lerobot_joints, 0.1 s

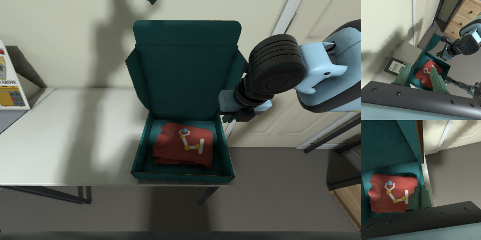R joints 139 42 -93 122 85 -87 79, 492 -154 132, 29 1 -96, 2 -100 0, 5. L joints 148 25 -68 74 112 -89 -13, 566 60 413, 20 -57 -80, -95 -30 -3, 49. Torso joints 275. Base. Head 0 49. Camera 231 0 423, 66 0 -75, 0 -100 0
{"right_j1.pos": 138.9, "right_j2.pos": 41.8, "right_j3.pos": -92.6, "right_j4.pos": 121.6, "right_j5.pos": 85.5, "right_j6.pos": -86.8, "right_j7.pos": 78.8, "right_grip.pos": 4, "left_j1.pos": 148.5, "left_j2.pos": 25.4, "left_j3.pos": -68.0, "left_j4.pos": 74.2, "left_j5.pos": 112.2, "left_j6.pos": -89.1, "left_j7.pos": -13.1, "left_grip.pos": 45, "t1.pos": 275.2, "forward.pos": 0.0, "left.pos": 0.0, "turn_left.pos": 0.0, "pan.pos": 0.0, "tilt.pos": 48.7}

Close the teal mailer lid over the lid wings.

{"right_j1.pos": 137.5, "right_j2.pos": 41.3, "right_j3.pos": -93.1, "right_j4.pos": 120.2, "right_j5.pos": 86.8, "right_j6.pos": -87.2, "right_j7.pos": 78.3, "right_grip.pos": 7, "left_j1.pos": 148.1, "left_j2.pos": 20.5, "left_j3.pos": -67.3, "left_j4.pos": 64.1, "left_j5.pos": 113.5, "left_j6.pos": -93.3, "left_j7.pos": -23.5, "left_grip.pos": 45, "t1.pos": 275.2, "forward.pos": -0.1, "left.pos": 0.2, "turn_left.pos": 0.0, "pan.pos": -0.1, "tilt.pos": 48.7}
